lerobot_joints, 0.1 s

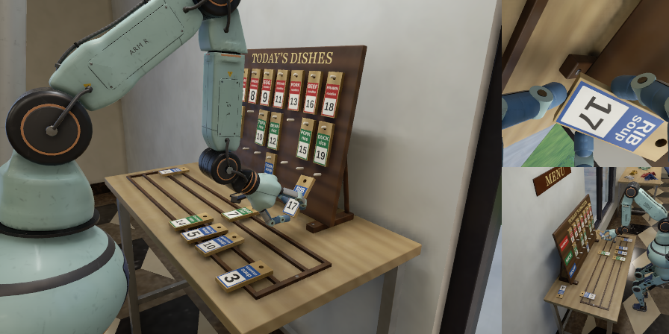R joints 4 37 138 -1 -58 -6, 479 -37 834, 81 -5 -59, 59 8 80, 45, tips 0 -26 145, 29 15 146, -29 15 146. Torso joints 253. Base. Camera -85 -668 1201, 54 79 -29, 82 -57 1
{"j1.pos": 4.5, "j2.pos": 37.0, "j3.pos": 138.1, "j4.pos": -1.5, "j5.pos": -57.9, "j6.pos": -5.6, "grip.pos": 32, "thumb_x.pos": 0.0, "thumb_y.pos": -25.9, "thumb_z.pos": 144.6, "index_x.pos": 29.5, "index_y.pos": 14.9, "index_z.pos": 146.2, "middle_x.pos": -29.1, "middle_y.pos": 15.1, "middle_z.pos": 146.1, "t1.pos": 252.8, "forward.pos": 0.0, "left.pos": 0.0, "turn_left.pos": 0.0}

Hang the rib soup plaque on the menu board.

{"j1.pos": 4.2, "j2.pos": 45.3, "j3.pos": 135.0, "j4.pos": -3.1, "j5.pos": -74.9, "j6.pos": -2.8, "grip.pos": 21, "thumb_x.pos": 0.0, "thumb_y.pos": -22.0, "thumb_z.pos": 143.1, "index_x.pos": 15.5, "index_y.pos": 8.5, "index_z.pos": 141.7, "middle_x.pos": -15.1, "middle_y.pos": 8.6, "middle_z.pos": 141.6, "t1.pos": 252.8, "forward.pos": 0.0, "left.pos": 0.0, "turn_left.pos": 0.0}
